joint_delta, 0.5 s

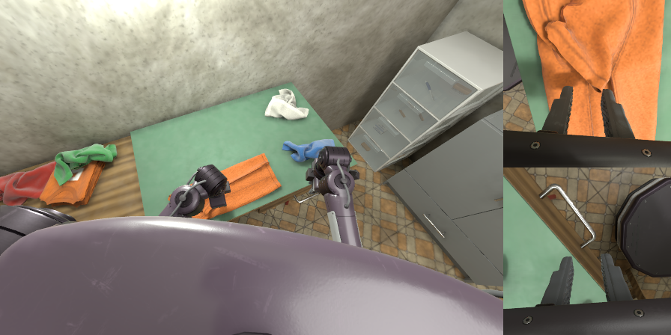R joints -5 2 -11 105 5 -100 -87, 418 -168 71, 0 1 -100, -100 -3 0, 30. L joints -23 19 -19 125 -8 -91 -32, 325 168 77, 14 9 -99, 90 40 17, 30. Torso joints 797. Base. Head 10 62. Camera 117 11 729, 46 8 -88, 17 -99 0

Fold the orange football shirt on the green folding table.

R506502488497511496526504 L520468517481481490453504 B500500500 E501500
